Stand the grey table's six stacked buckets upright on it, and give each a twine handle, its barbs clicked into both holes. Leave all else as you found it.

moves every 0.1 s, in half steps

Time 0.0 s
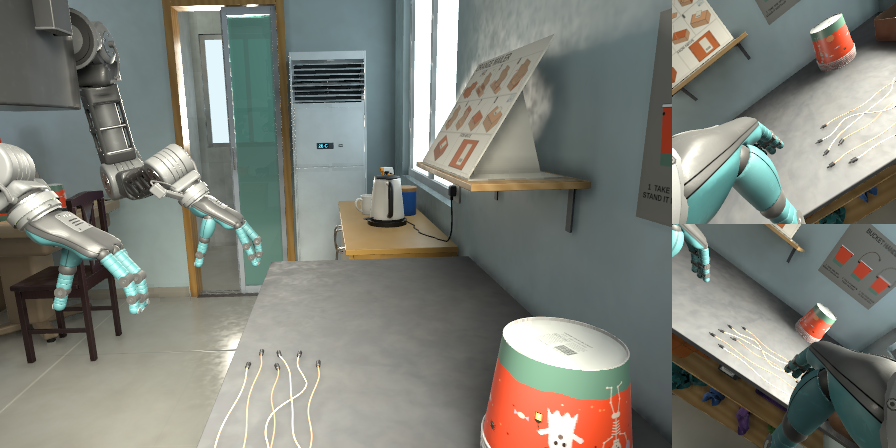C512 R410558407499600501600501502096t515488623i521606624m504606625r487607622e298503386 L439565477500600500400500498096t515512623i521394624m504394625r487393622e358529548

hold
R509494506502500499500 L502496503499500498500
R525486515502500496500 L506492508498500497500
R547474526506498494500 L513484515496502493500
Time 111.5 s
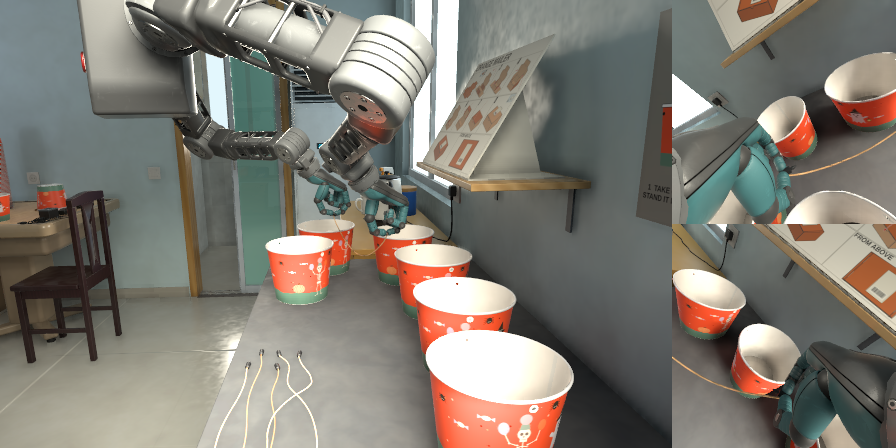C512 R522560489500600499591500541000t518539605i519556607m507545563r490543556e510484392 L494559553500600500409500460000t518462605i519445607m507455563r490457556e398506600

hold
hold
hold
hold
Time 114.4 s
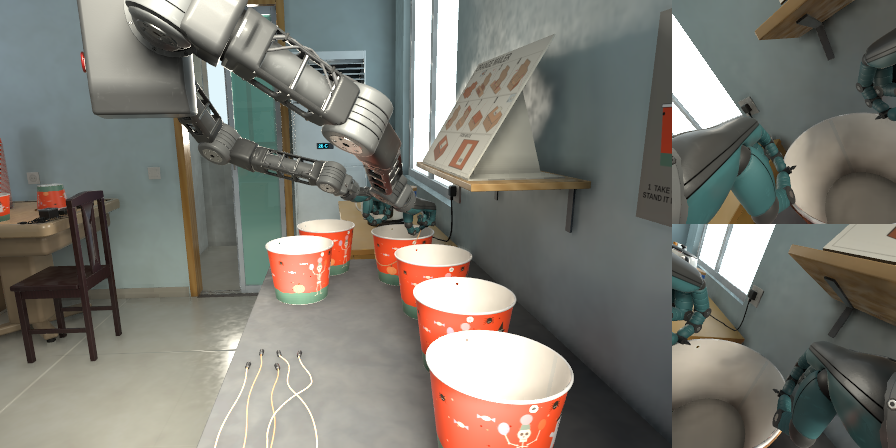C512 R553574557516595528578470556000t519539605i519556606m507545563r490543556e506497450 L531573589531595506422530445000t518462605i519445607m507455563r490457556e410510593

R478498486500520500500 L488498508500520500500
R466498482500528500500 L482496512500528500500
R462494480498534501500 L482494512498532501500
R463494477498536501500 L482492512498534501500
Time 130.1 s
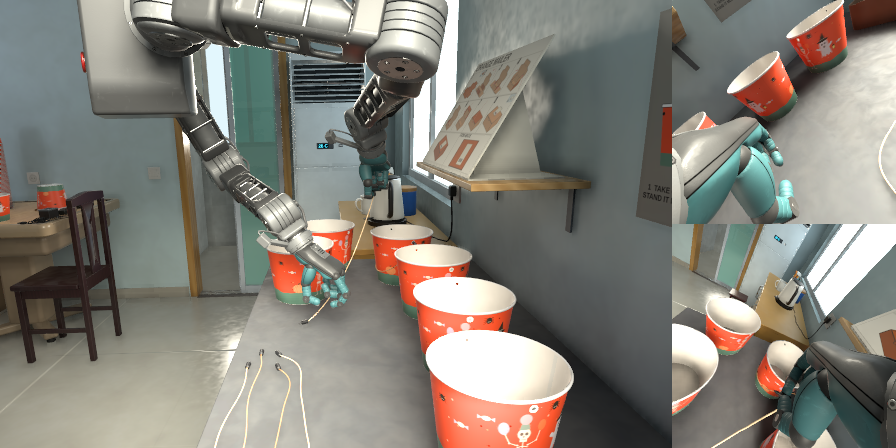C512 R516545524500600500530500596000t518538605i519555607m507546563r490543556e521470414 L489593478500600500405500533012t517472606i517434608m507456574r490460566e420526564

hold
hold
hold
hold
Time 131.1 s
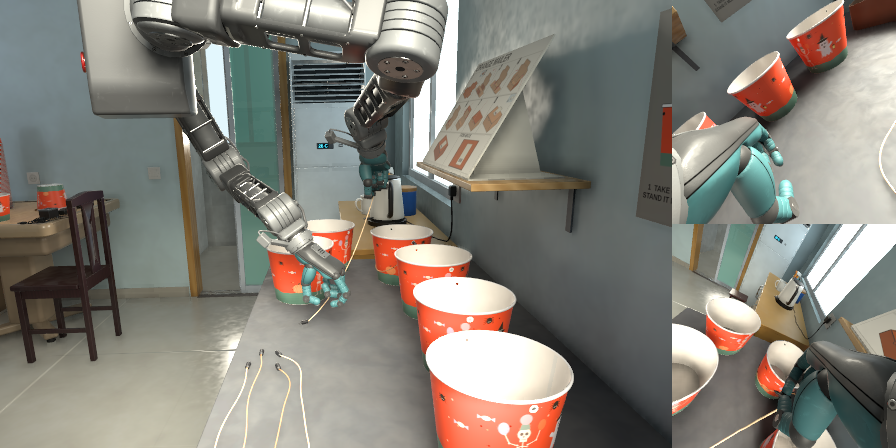C512 R516545524500600500530500596000t518538605i519555607m507546563r490543556e521470414 L489592478500600500405500533012t517472606i517434608m507456574r490460566e420525564

R499478488 L493464522500498500500
R496466473500496500500 L486446548500492500500
R492458460500492500500 L479438577500484500500
R490460446500488500500 L474442597500478500500e455474576
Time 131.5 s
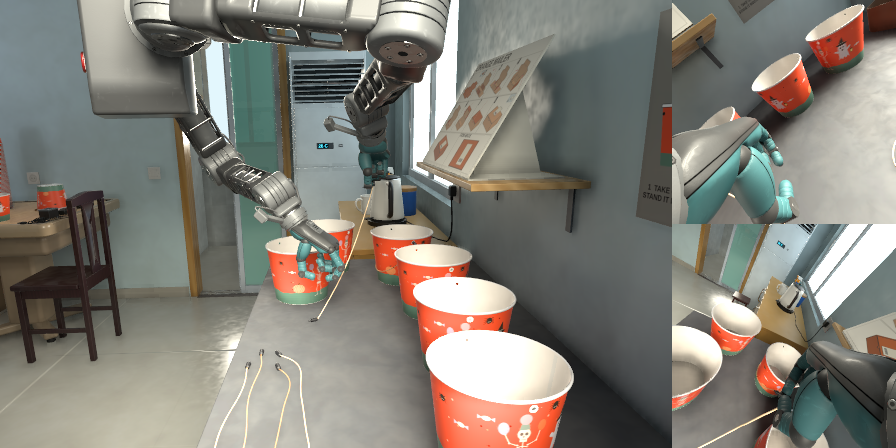C512 R516538518500600500527499596000t518538605i519555607m507546563r490543556e520466408 L486582488501600500404501527012t517472606i517434608m507456574r490460566e415523573

R489468437498484501500 L469452608500474500500e448470576
R490474432498484501500 L470456612500470500500e440466572
R489476430500482500500 L467458612501470502500e437462567
R487476431500482500500t501515492i504481484 L468462613501470502500e436456565
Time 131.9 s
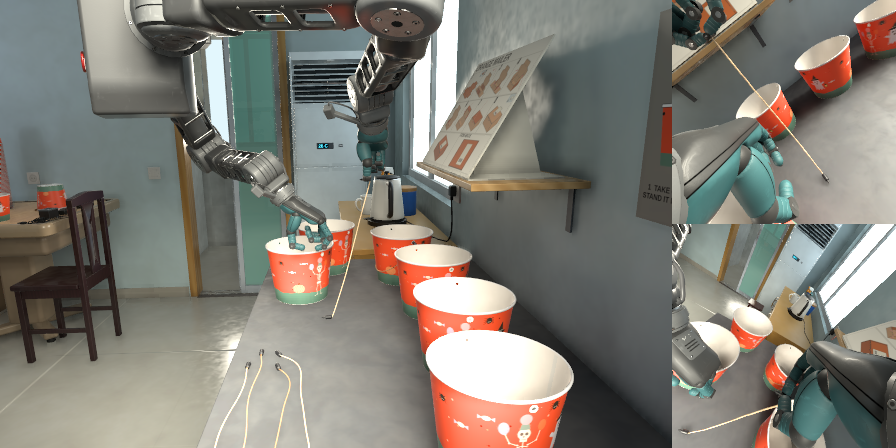C512 R513531502500600501513499599000t518538605i519555607m507546563r490543556e517460393 L479571515500600500400500503012t517472606i517434608m507456574r490460566e403515589

R488474433498482501500 L469470615500472500500e433450562
R488472433498482501500 L468484616500474500500e434442559
R490472432498482501500 L469496611501478502500
R490470432498482501500 L476502586501486502500
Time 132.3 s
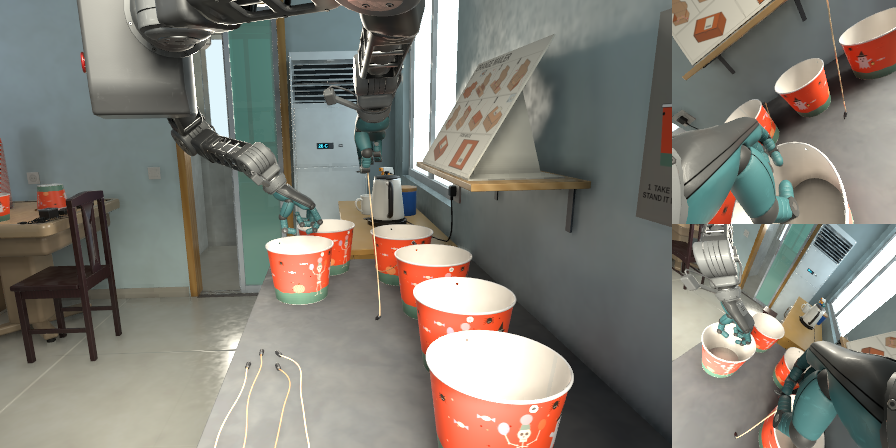C512 R510525487500600501500499600000t518538605i519555607m507546563r490543556e509456378 L472568539500600500401500485012t517472606i517434608m507456574r490460566e388503602

R491472433498482501500 L486504558
R491478433498486501500 L493504529
R491484436499490498500
R492492450500494500500
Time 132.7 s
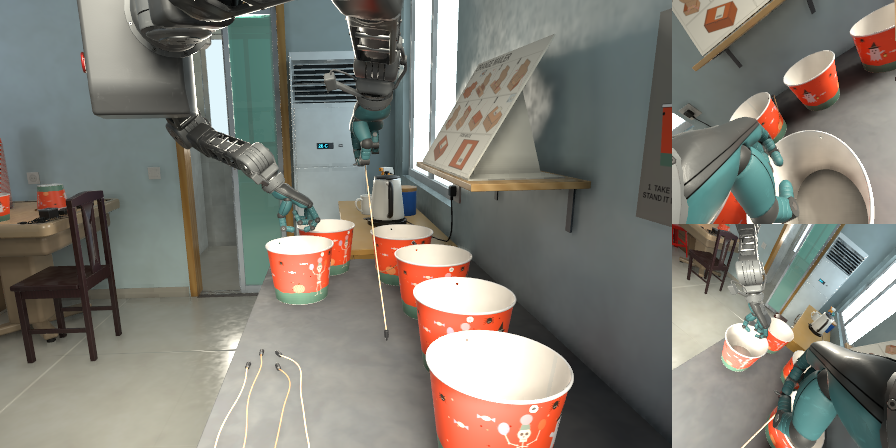C512 R508520474500600501490499600000t518538605i519555607m507546563r490543556e497455364 L471568545500600500401500484012t517472606i517434608m507456574r490460566e384498605

R495500467
R497502485498498501500
hold
hold
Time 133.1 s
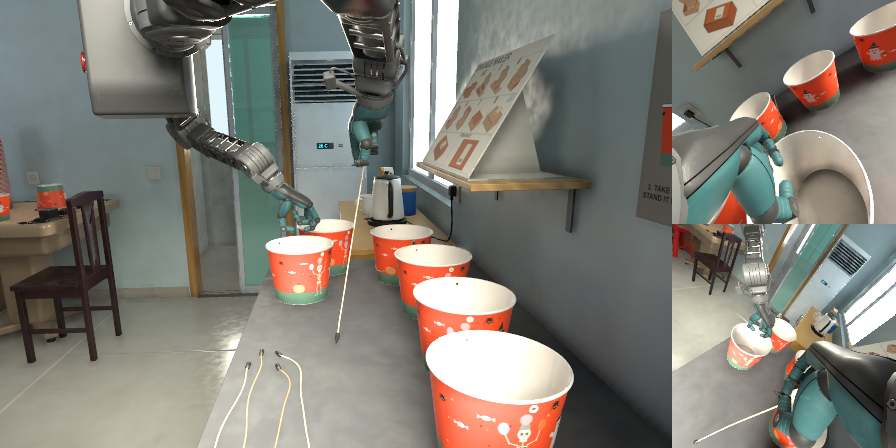C512 R507521471500600500489500599000t518538605i519555607m507546563r490543556e493455361 L471568545500600500401500484012t517472606i517434608m507456574r490460566e384498605

hold
hold
hold
hold
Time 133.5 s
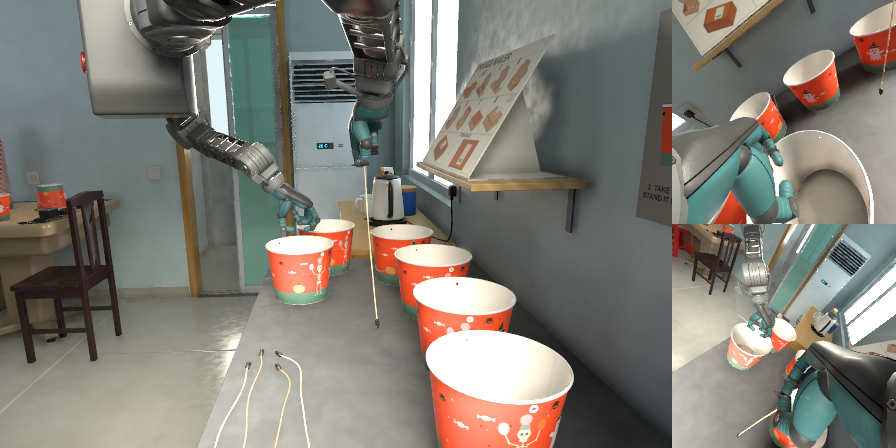C512 R508521471500600500489500599000t518538605i519555607m507546563r490543556e494455361 L471568545500600500401500484012t517472606i517434608m507456574r490460566e384498605

R500502500
R500506500
R500508500
R500506500
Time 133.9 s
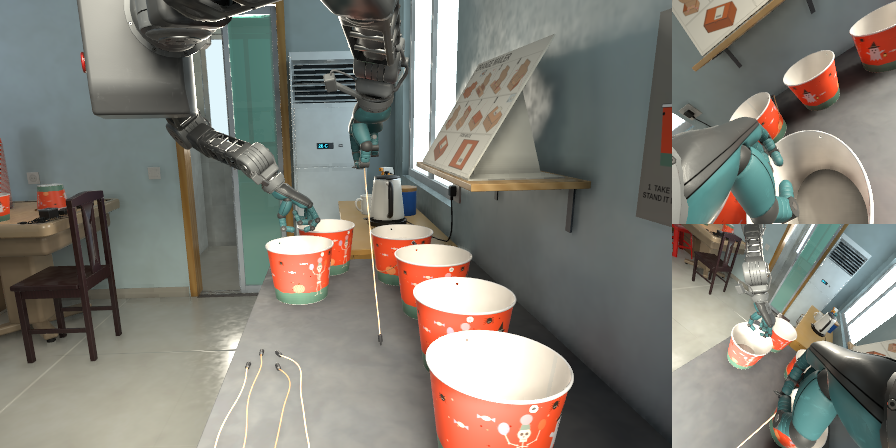C512 R508522471500600500489500599000t518538605i519555607m507546563r490543556e494456361 L471568545500600500401500484012t517472606i517434608m507456574r490460566e384498605

R500506500
R500508500
R500508500
R500506500
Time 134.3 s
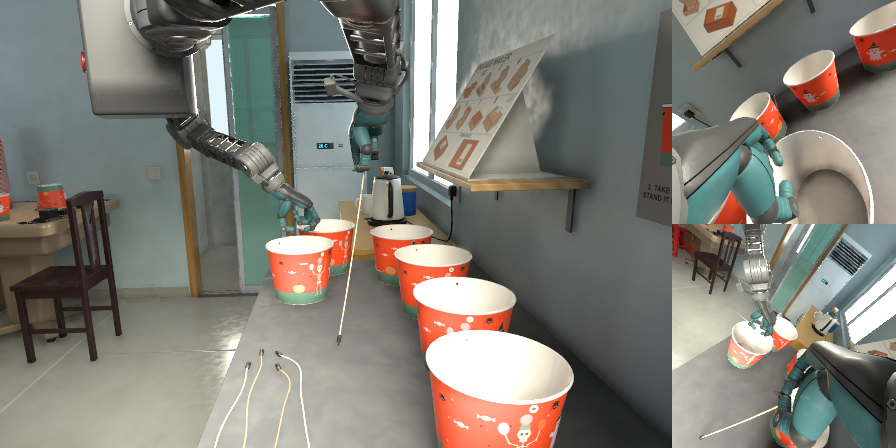C512 R508523471500600500489500599000t518538605i519555607m507546563r490543556e494456361 L471568545500600500401500484012t517472606i517434608m507456574r490460566e384498605

R500506500
R500506500
R500508500
R500508500
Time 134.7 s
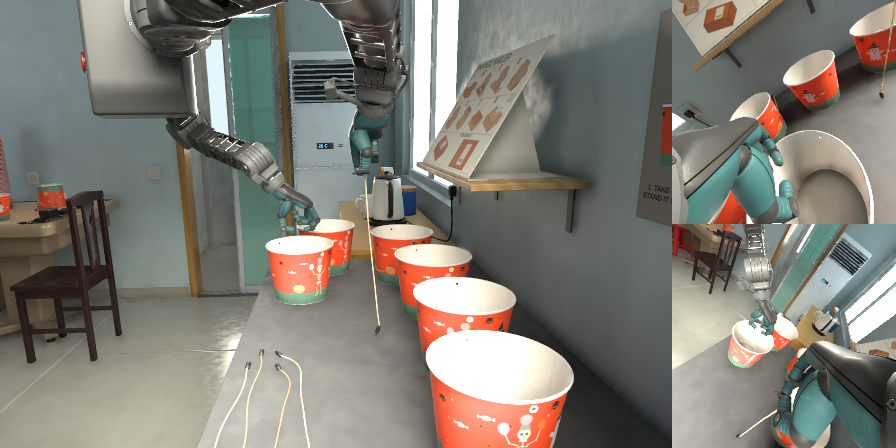C512 R508525471500600500489500599000t518538605i519555607m507546563r490543556e494456362 L471568545500600500401500484012t517472606i517434608m507456574r490460566e384498605

R500506500
R500506500t501515493i504481483
R500508500
R501508502
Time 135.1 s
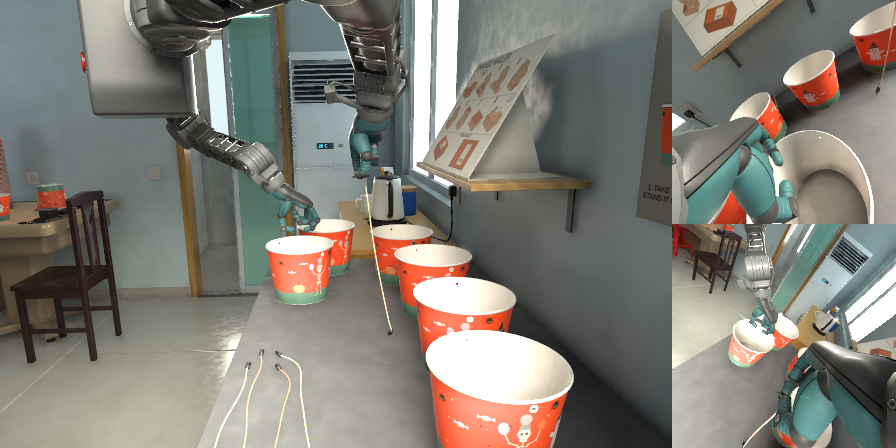C512 R507526471500600500489500599000t518538605i519554607m507546563r490543556e494457362 L471568545500600500401500484012t517472606i517434608m507456574r490460566e384498605

R501506504500502500500
R501508516500506500500e516494513
R501512530500512500500
R504514545500516500500
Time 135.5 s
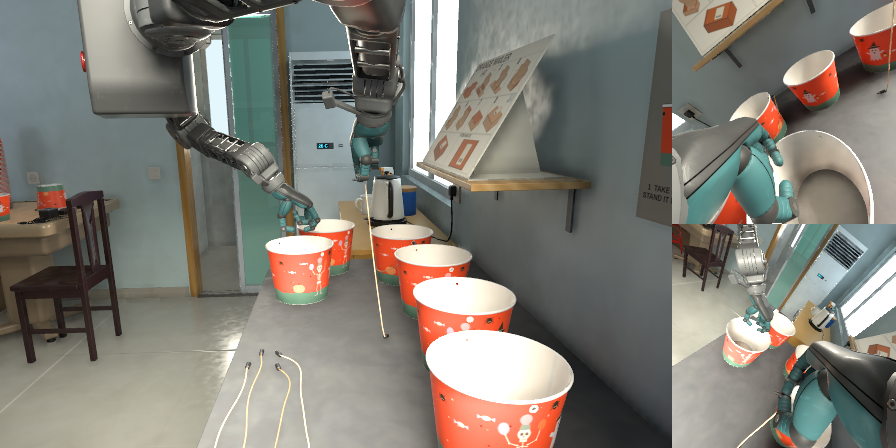C512 R508529475500600500496500600000t518538605i519554607m507546563r490543556e498456365 L471568545500600500401500484012t517472606i517434608m507456574r490460566e384498605

R502516557500520500500
R503516561502522499500
R504516563502522499500
R504516563500522500500
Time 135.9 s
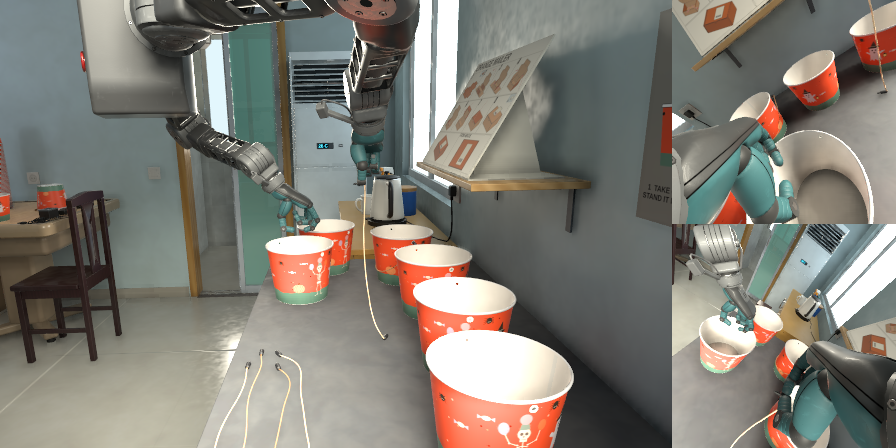C512 R509532489500600500512500599000t518538605i519554607m507546563r490543556e508458376 L471568545500600500401500484012t517472606i517434608m507456574r490460566e384498605

R503516561501522502500 L502500496
R504516560503520501500 L507498481
R504516560502520499500e530518566 L514496459500502500500
R504516560500520500500 L526496432500506500500
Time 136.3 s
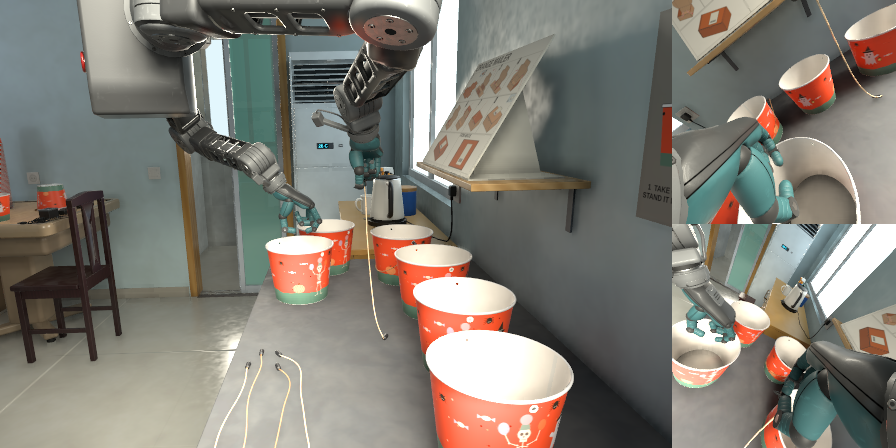C512 R510536502500600500527500596000t518538605i519554607m507546563r490543556e515462390 L473568539500600500401500485012t517472606i517434608m507456574r490460566e387502603

R503514561500520500500 L538500407500510500500
R503516558500520500500 L544512393500512500500e572562442
R504516560502520499500 L544524393500514500500e573554436
R504514563502520499500 L544536398499514498500e567550431
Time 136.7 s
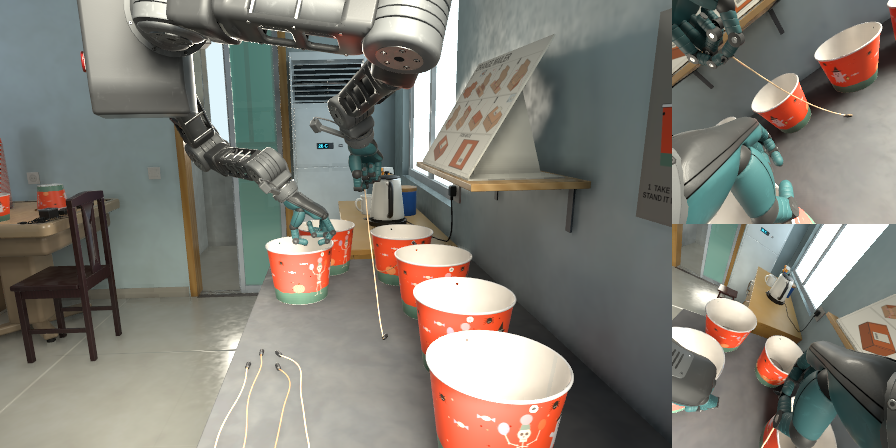C512 R511539515500600500541500591000t518538605i519554607m507546563r490543556e519468404 L482571516500600500400500495012t517472606i517434608m507456574r490460566e401514591

R503516561500520500500 L541548400499514498500e559546426
R503516558500518500500 L539554401500514500500e555538424
R502514557500518500500 L540556405500512500500e553532421
R501512545502514499500 L542558412499510498500e547526420
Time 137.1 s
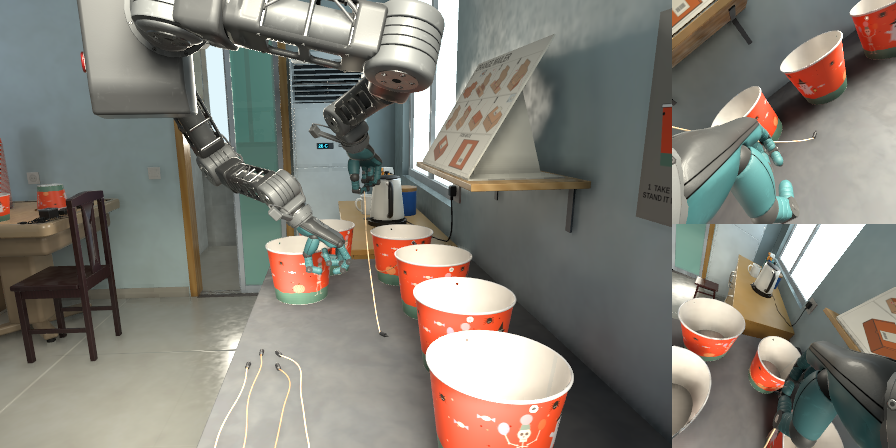C512 R511543528499600500553501585000t518538605i519554607m507546563r490543556e521473419 L491583495500600500400500504012t517472606i517434608m507456574r490460566e414523574

R501508530502510499500 L540558420499508498500e542520423
R502504513 L533548442
R501500504 L525534469
L512520489
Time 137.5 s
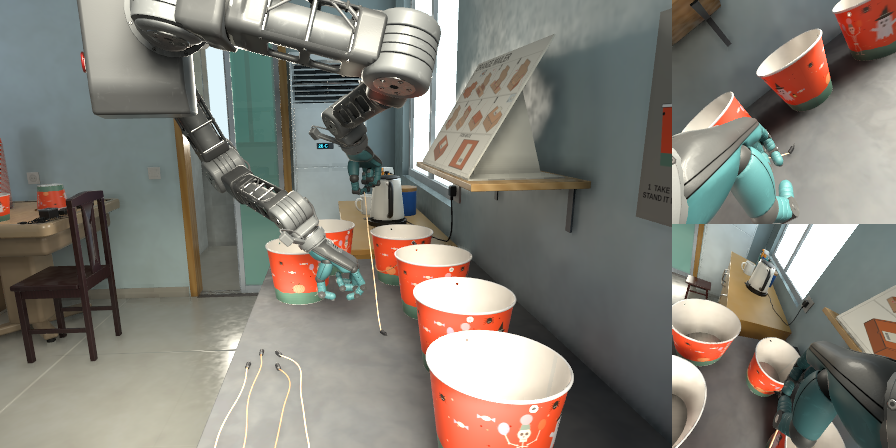C512 R512544530500600500556500583000t518538605i519554607m507546563r490543556e520475423 L497592484500600500400500507012t517472606i517434608m507456574r490460566e421526560

hold
hold
Rt502515494i505481482
hold
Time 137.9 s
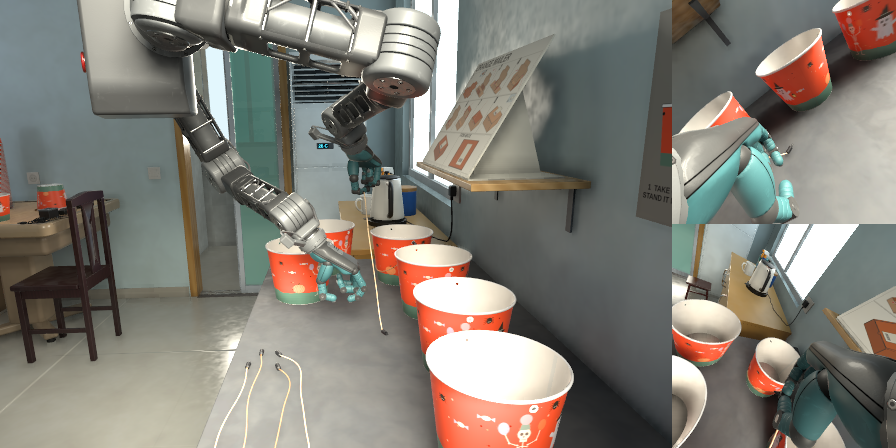C512 R512544531500600500556500583000t518538605i519554607m507546563r490543556e520475423 L498593484500600500400500507012t517472606i517434608m507456574r490460566e421526560

hold
hold
hold
hold
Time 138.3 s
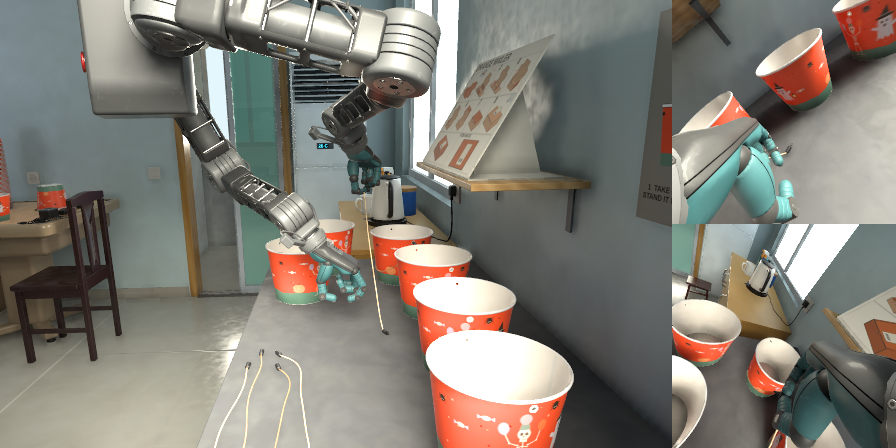C512 R512544531500600500556500583000t518538605i519554607m507545563r490543556e520475423 L498593484500600500400500507012t517472606i517434608m507456574r490460566e421526560

hold
hold
hold
hold
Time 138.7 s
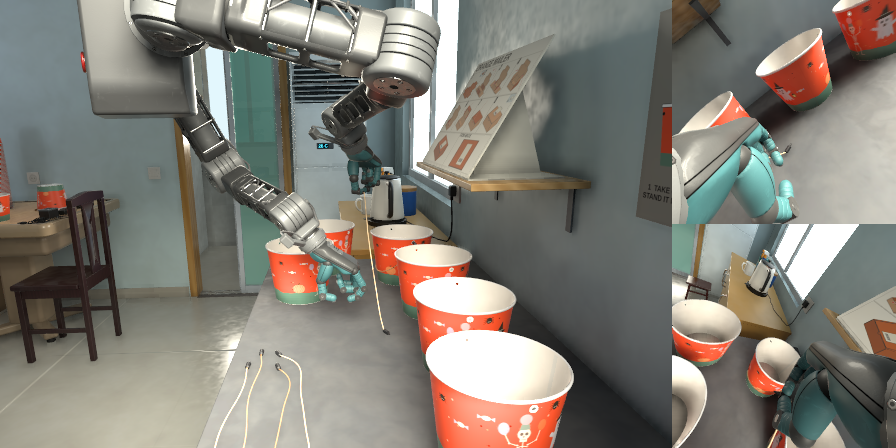C512 R512544531500600500556500583000t518538605i519554607m507545563r490543556e520475423 L498593484500600500400500507012t517472606i517434608m507456574r490460566e421526560

hold
hold
hold
hold
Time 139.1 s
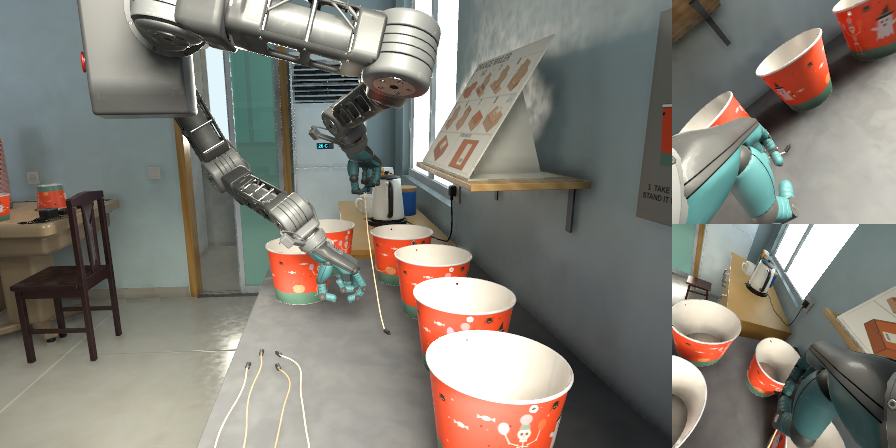C512 R512544531500600500556500583000t518538605i519554607m507545563r490543556e520475423 L498593484500600500400500507012t517472606i517434608m507456574r490460566e421526560

hold
hold
hold
hold
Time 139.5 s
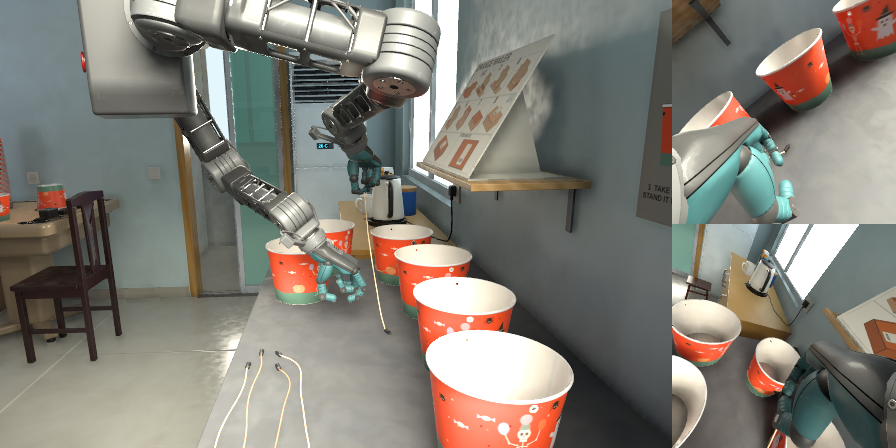C512 R512544531500600500556500583000t518538605i519554607m507545563r490543556e520475423 L498593484500600500400500507012t517472606i517434608m507456574r490460566e421526560

hold
hold
hold
hold
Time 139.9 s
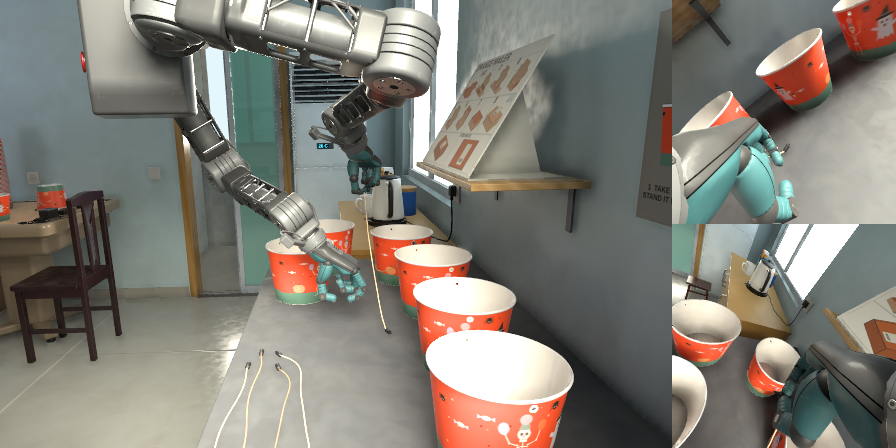C512 R512544531500600500556500583000t518538605i519554607m507545563r490543556e520475423 L498593484500600500400500507012t517472606i517434608m507456574r490460566e421526560

hold
hold
hold
hold
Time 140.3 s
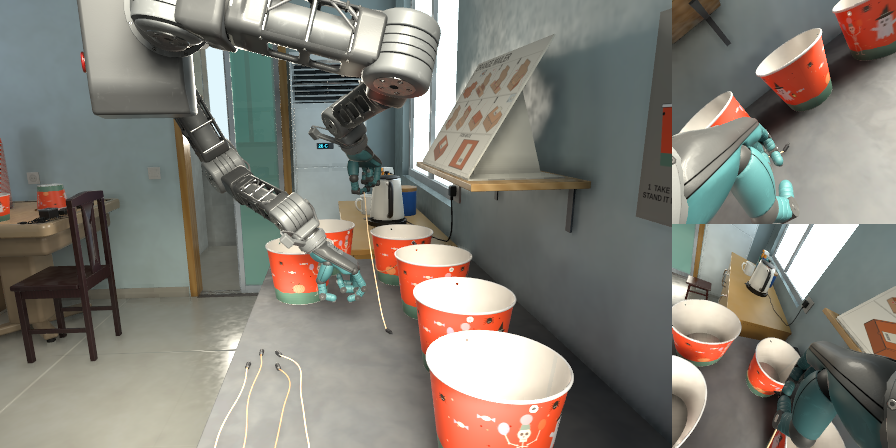C512 R512544531500600500556500583000t518538605i519554607m507545563r490543556e520475423 L498593484500600500400500507012t517472606i517434608m507456574r490460566e421526560

hold
hold
hold
hold
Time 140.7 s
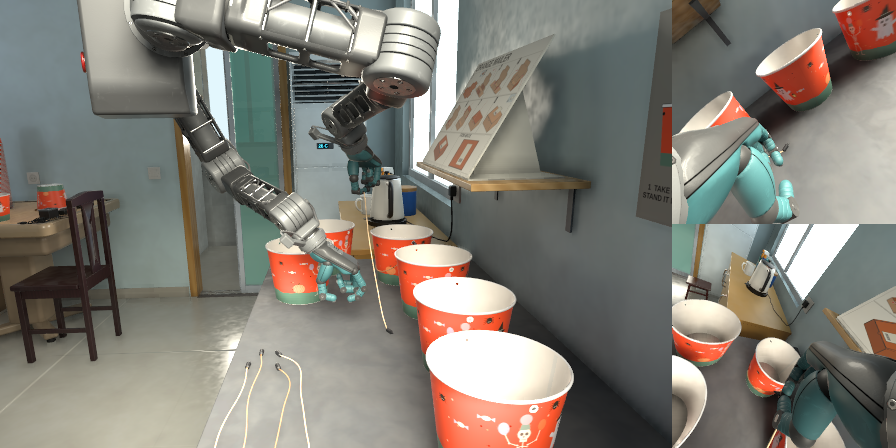C512 R512544531500600500556500583000t518538605i519554607m507545563r490543556e520475423 L498593484500600500400500507012t517472606i517434608m507456574r490460566e421526560

hold
hold
hold
hold
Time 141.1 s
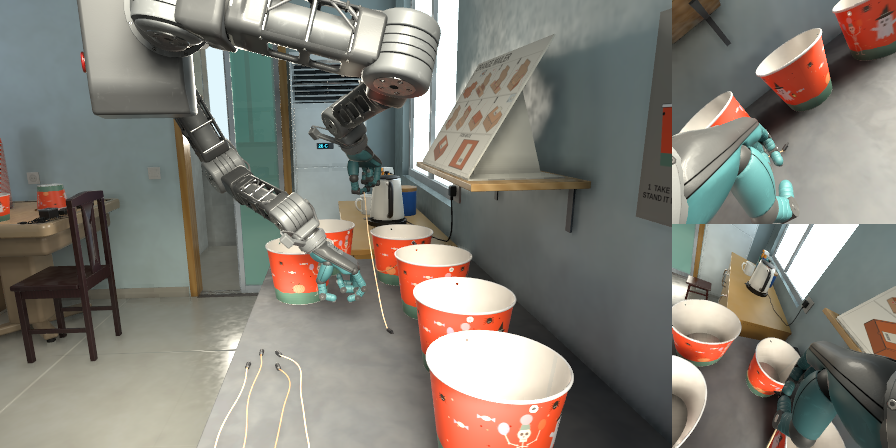C512 R512544531500600500556500583000t518538605i519554607m507545563r490543556e520475423 L498593484500600500400500507012t517472606i517434608m507456574r490460566e421526560

hold
hold
hold
hold
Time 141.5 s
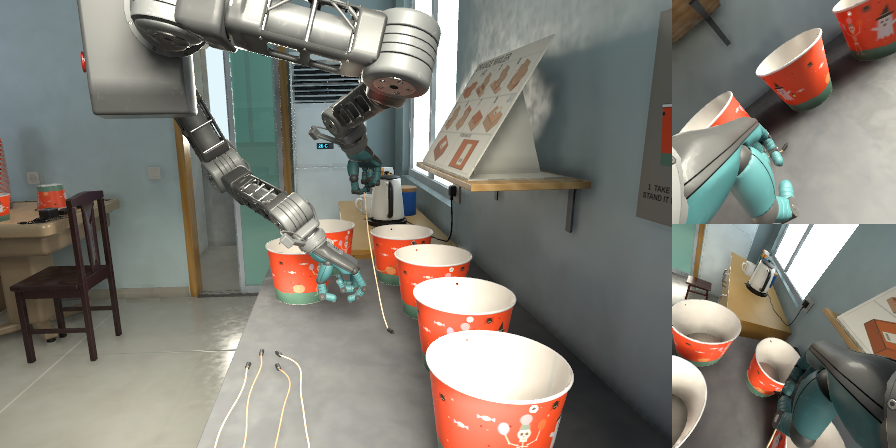C512 R512544531500600500556500583000t518538605i519554607m507545563r490543556e520475423 L498593484500600500400500507012t517472606i517434608m507456574r490460566e421526560

hold
hold
hold
hold
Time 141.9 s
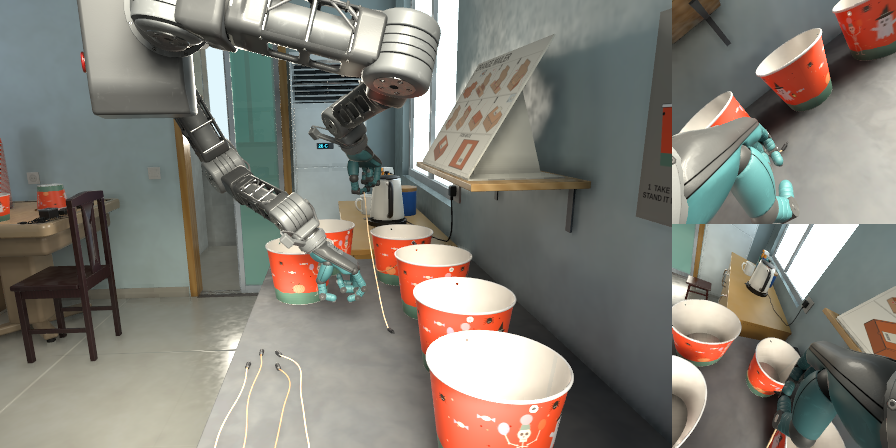C512 R512544531500600500556500583000t518538605i519554607m507545563r490543556e520475423 L498593484500600500400500507012t517472606i517434608m507456574r490460566e421526560

hold
Rt501514494i505481481
hold
hold
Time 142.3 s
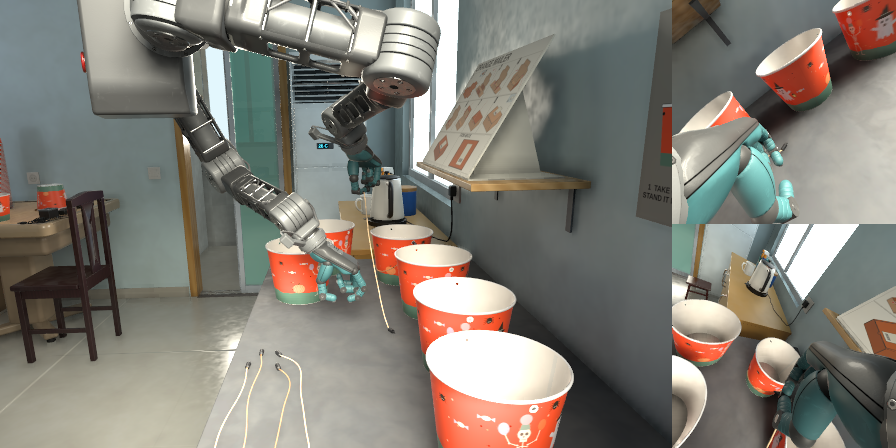C512 R512544531500600500556500583000t518538605i519554607m507545563r490543556e520475423 L498593484500600500400500507012t517472606i517434608m507456574r490460566e421526560

hold
hold
hold
hold
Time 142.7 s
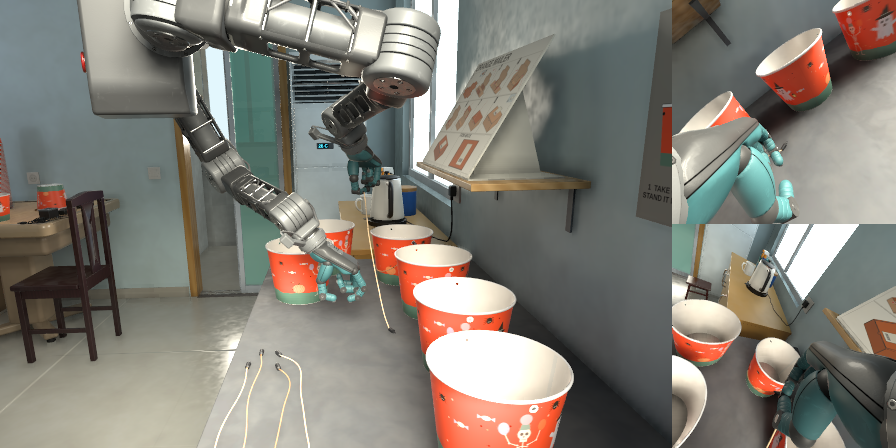C512 R512544531500600500556500583000t518538605i519554607m507545563r490543556e520475423 L498593484500600500400500507012t517472606i517434608m507456574r490460566e421526560

hold
hold
hold
hold
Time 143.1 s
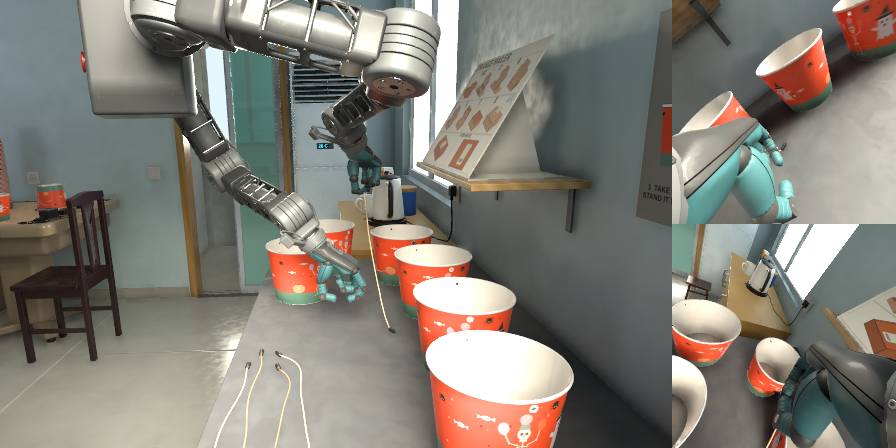C512 R512544531500600500556500583000t518538605i519554607m507545563r490543556e520475423 L498593484500600500400500507012t517472606i517434608m507456574r490460566e421526560

hold
hold
hold
hold
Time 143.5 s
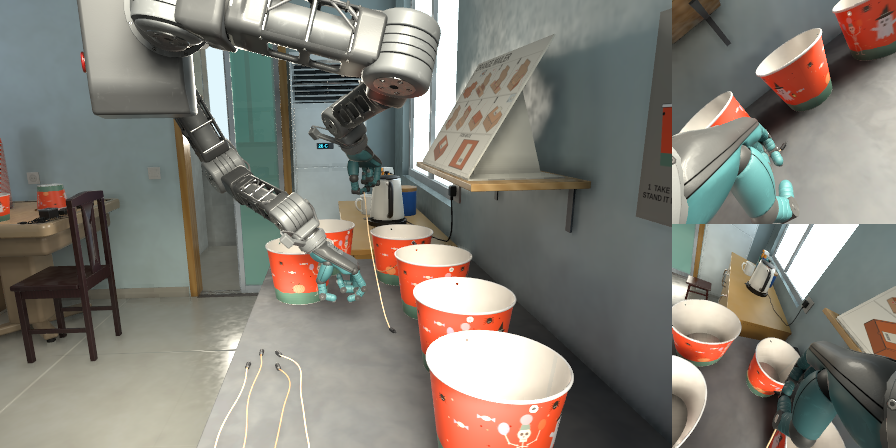C512 R512544531500600500556500583000t518538605i519554607m507545563r490543556e520475423 L498593484500600500400500507012t517472606i517434608m507456574r490460566e421526560

hold
hold
hold
hold
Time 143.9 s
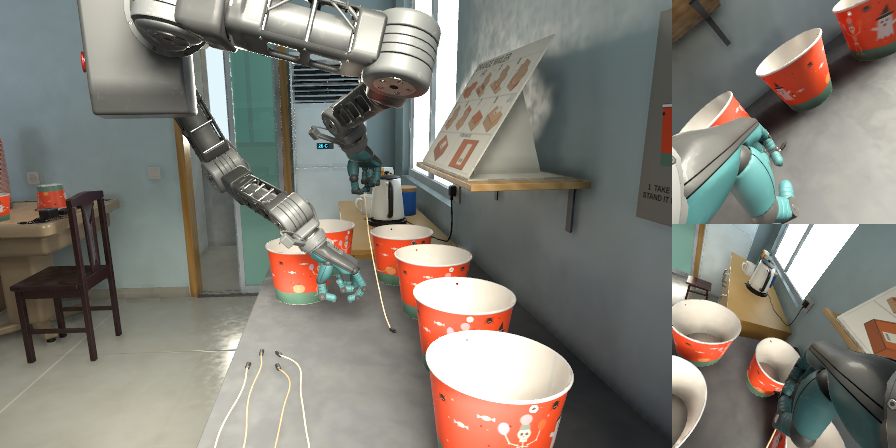C512 R512544531500600500556500583000t518538605i519554607m507545563r490543556e520475423 L498593484500600500400500507012t517472606i517434608m507456574r490460566e421526560

hold
hold
hold
hold
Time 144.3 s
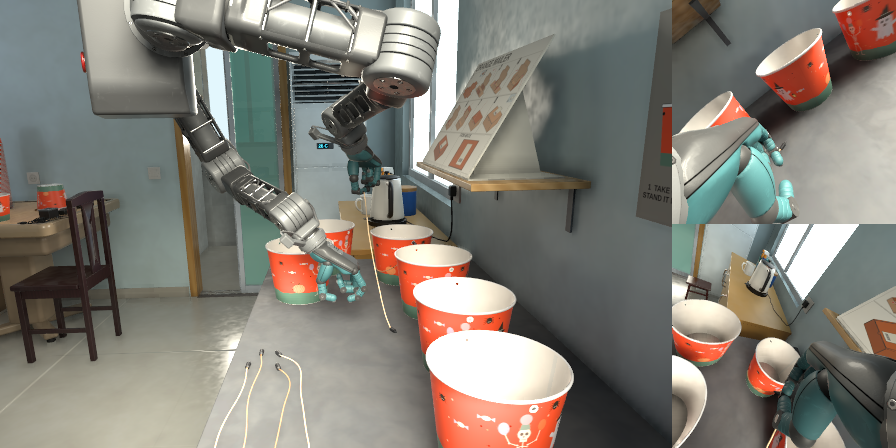C512 R512544531500600500556500583000t518538605i519554607m507545563r490543556e520475423 L498593484500600500400500507012t517472606i517434608m507456574r490460566e421526560

hold
hold
R498500501 B500500499
R496500505 L498500504 B501500497
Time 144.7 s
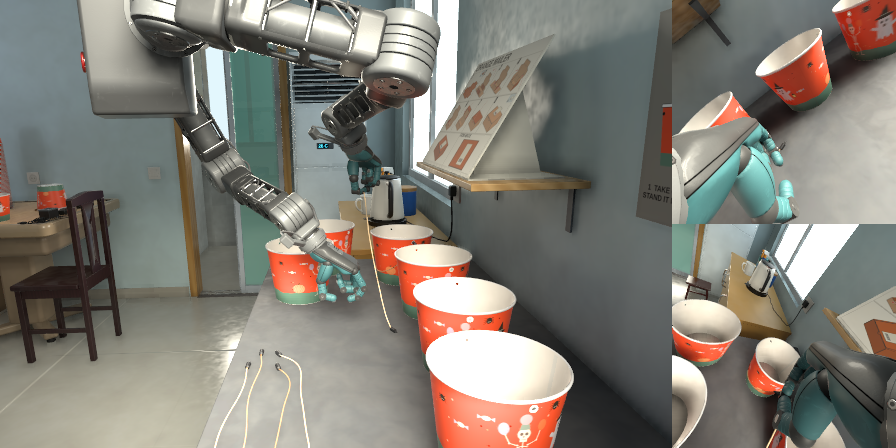C512 R511544531500600500556500583000t518538605i519554607m507545563r490543556e520475423 L498593484500600500400500507012t517472606i517434608m507456574r490460566e421526560

R491500511500498500500 L494500509500498500500 B502499494
R484500516500496500500 L491500516500496500500 B503498490
R480500516500494500500 L488500515500494500500 B504498487
R477500523500494500500 L486500519500494500500 B506498484
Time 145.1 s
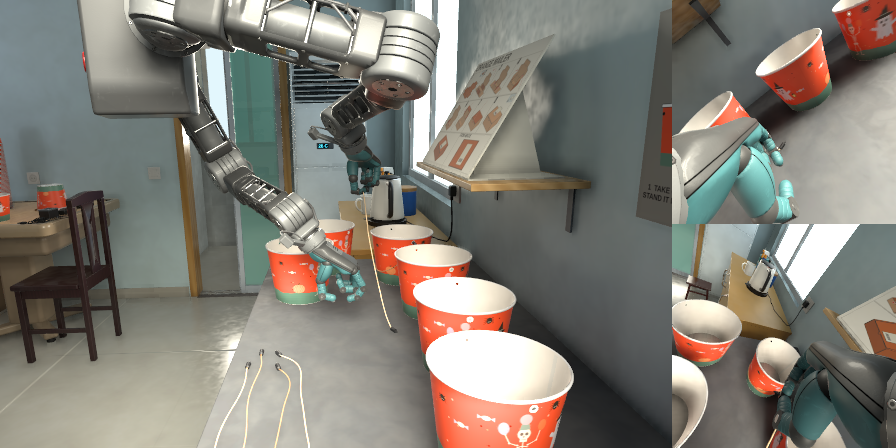C512 R511544531500600500556500583000t518538605i519554607m507545563r490543556e520475423 L497593484500600500400500507012t517472606i517434608m507456574r490460566e423527561

R475500527500492500500 L486500522500492500500 B506498482
R471500529500492500500 L486500526500492500500 B507497480
R466500528500492500500e500496532 L481500522500492500500 B507497479
R467500530500492500500e499496534 L482500527501490502500 B507498478
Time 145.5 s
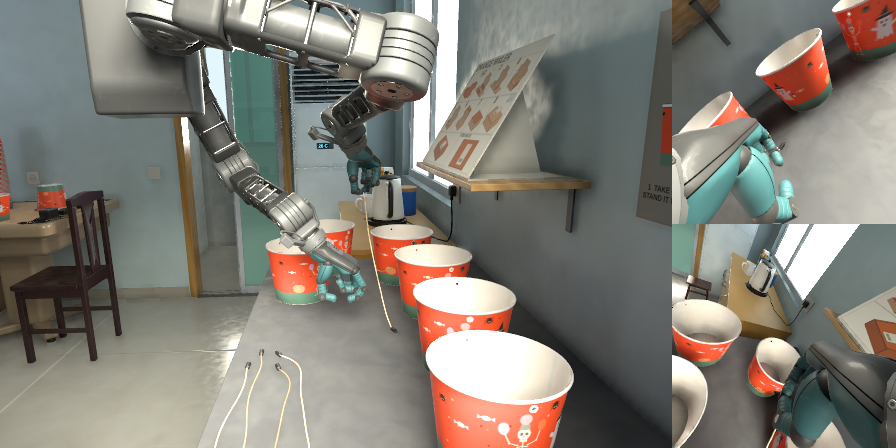C512 R511543531500600500556500583000t518538605i519554607m507545563r490543556e520476423 L498593484500600500400500507012t517472606i517434608m507456574r490460566e427527564

R469500529500492500500e497504531 L482500527500492500500 B507498478
R467502527500492500500e496506527 L481502525500492500500 B507498479
R471500525500492500500 L483500518500492500500 B507498480
R474500525500492500500 L486500522500492500500 B506498482
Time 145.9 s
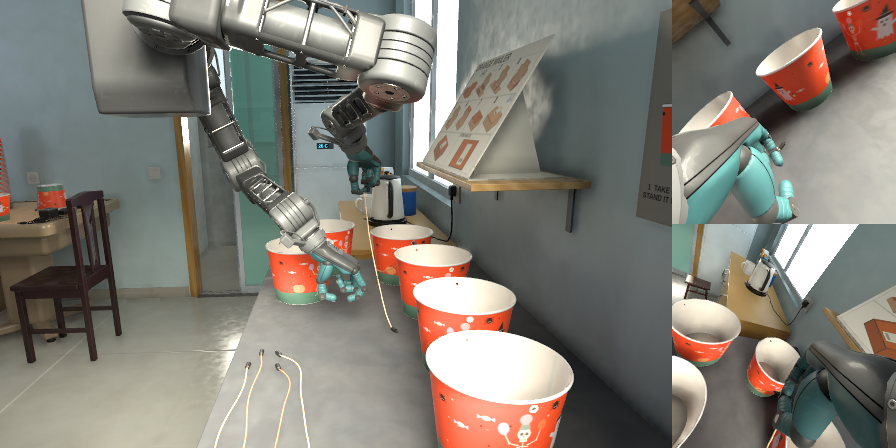C512 R512544531500600500556500583000t518538605i519554607m507545563r490543556e519476423 L498593484500600500400500507012t517472606i517434608m507456574r490460566e431527566

R477500520500492500500 L487500516500494500500 B505499485
R480500516 L488500515500496500500e496498512 B504499487
R485500513500496500500 L493500512500496500500 B503499490
R493500507 L496500505 B502500494
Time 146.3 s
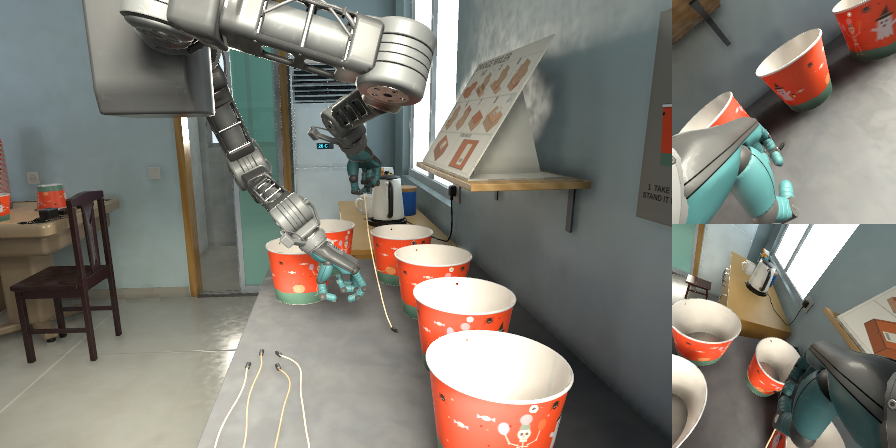C512 R512544531500600500556500583000t518538605i519554607m507545563r490543556e518477423 L498593484500600500400501507012t517472606i517434608m507456574r490460566e435527568

L497500502
hold
R499500498
hold
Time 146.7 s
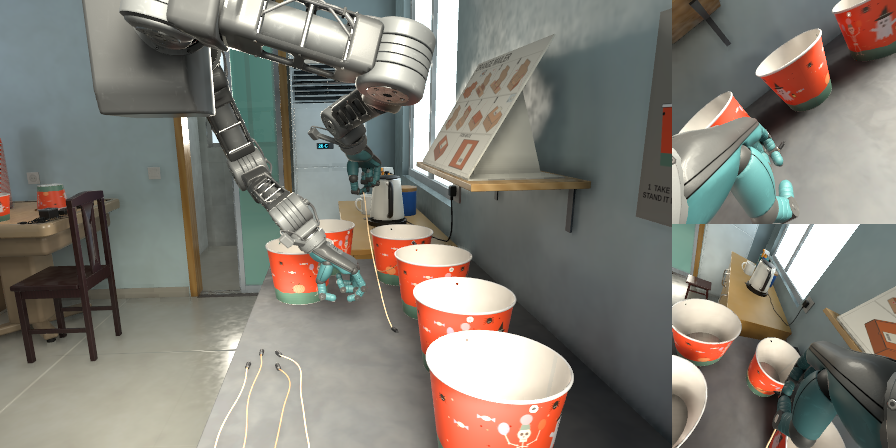C512 R511544531500600500556500583000t518538605i519554607m507545563r490543556e518477423 L497593484500600500400500507012t517472606i517434608m507456574r490460566e435527569

hold
hold
hold
hold
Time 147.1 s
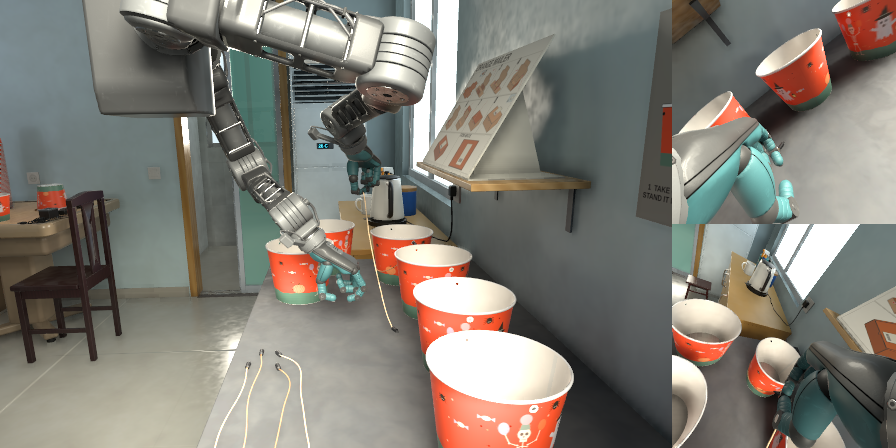C512 R511544531500600500556500583000t518538605i519554607m507545563r490543556e518477423 L497593484500600500400500507012t517472606i517434608m507456574r490460566e435527569

hold
hold
hold
hold
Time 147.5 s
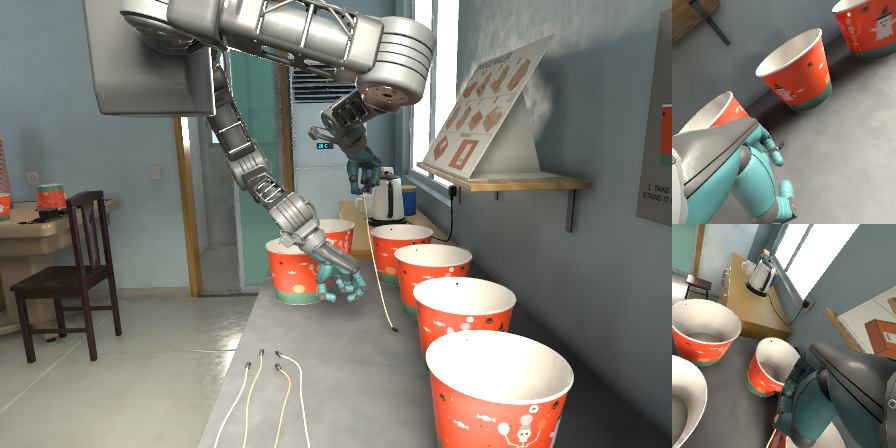C512 R511544531500600500556500583000t518538605i519554607m507545563r490543556e518477423 L497593484500600500400500507012t517472606i517434608m507456574r490460566e435527569

hold
hold
hold
hold
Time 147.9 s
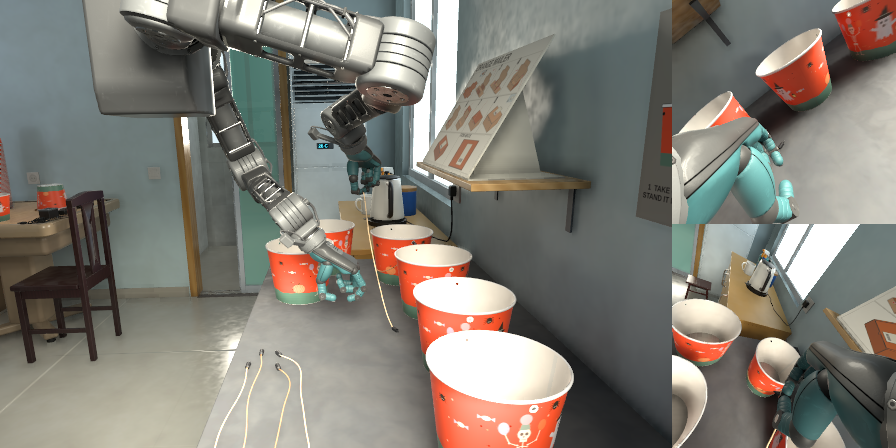C512 R511544531500600500556500583000t518538605i519554607m507545563r490543556e518477423 L497593484500600500400500507012t517472606i517434608m507456574r490460566e435527569

hold
hold
hold
hold
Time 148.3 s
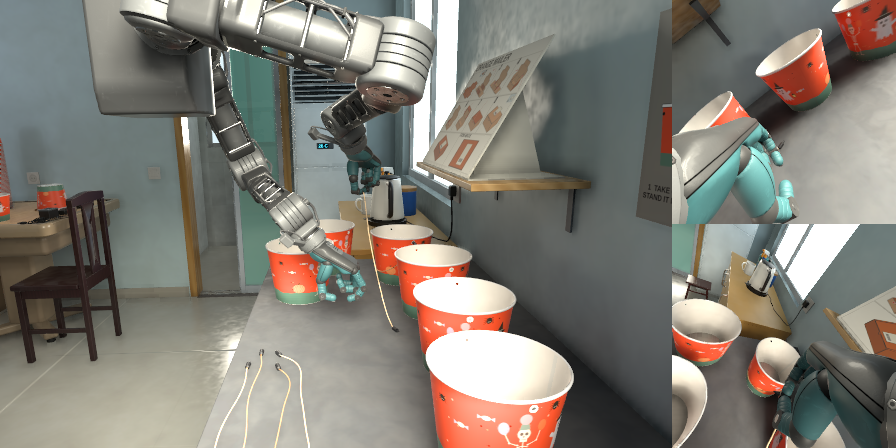C512 R511544531500600500556500583000t518538605i519554607m507545563r490543556e518477423 L497593484500600500400500507012t517472606i517434608m507456574r490460566e435527569

hold
L513506501500492500500t500498500i500503500
L529514500500484500500t500498499i500503499
L544522497500476500500t501491497i502509496m500500498r500500498
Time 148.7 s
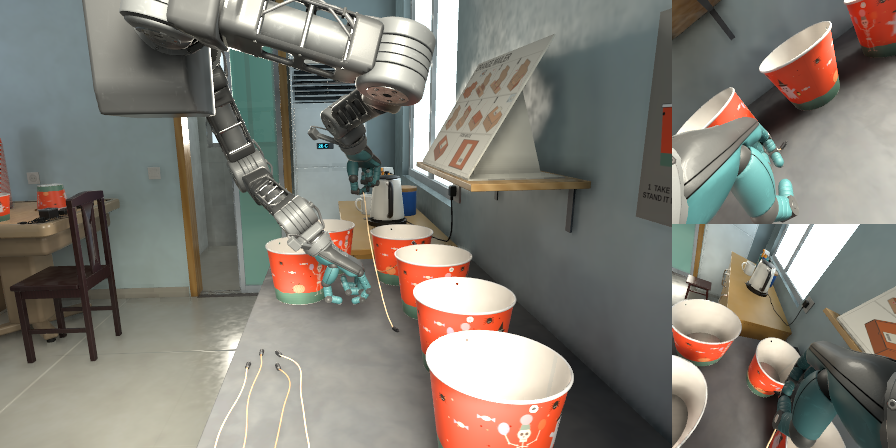C512 R511544531500600500556500583000t518538605i519554607m507545563r490543556e518477423 L502595484500600500400500499008t517470606i518437607m507456574r490460566e436528566

L557526498500470500500t500498499i500503499m499500500r500501500
L561528497500466500500t501493497i501507497m500500498r500500498
L564530498500466500500t500502501i500499501m500500501r500500501
L561530497500466500500t501496499i501505499m500500499r500499499e534500436
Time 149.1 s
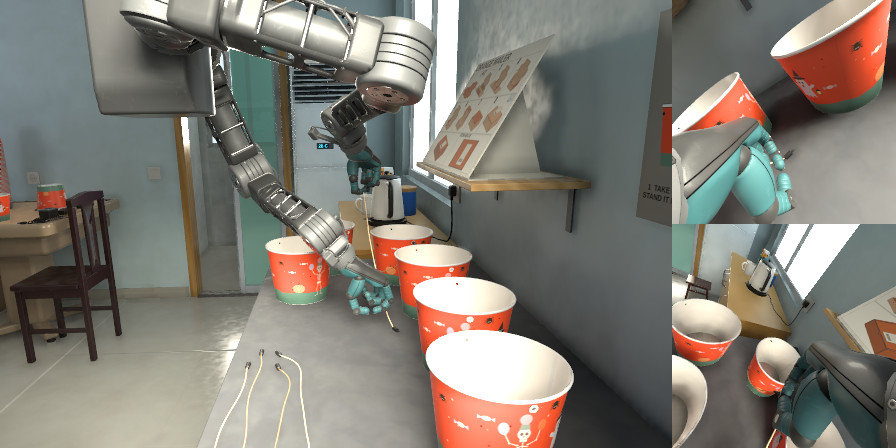C512 R511544531500600500556500583000t518538605i519554607m507545563r490543556e518477423 L515602484500600499403500474001t518465604i519442606m506456573r490460565e440530553

L560530500502468499500t499503503i499496503m500500502r500500502
L553534507502476499500r500500501
L542538515500484500500
L525534519500490500500
